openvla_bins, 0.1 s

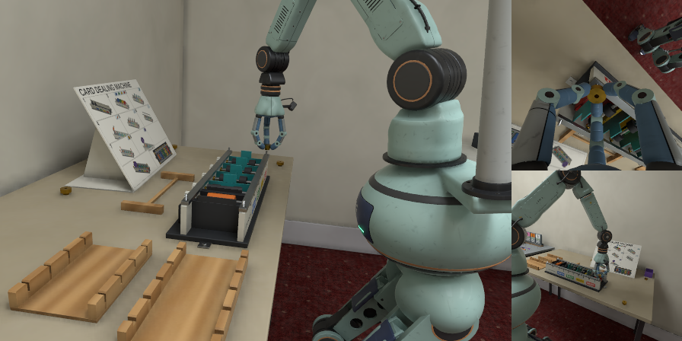R 36 -80 1189, -5 96 29, 8 29 -95, 20, tips 0 -18 146, 16 10 146, -16 9 145. Base. Camera 368, 7 -96 -28

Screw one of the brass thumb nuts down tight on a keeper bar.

128 129 128 128 128 128 10 128 128 128 128 128 128 128 128 128 128 128 128
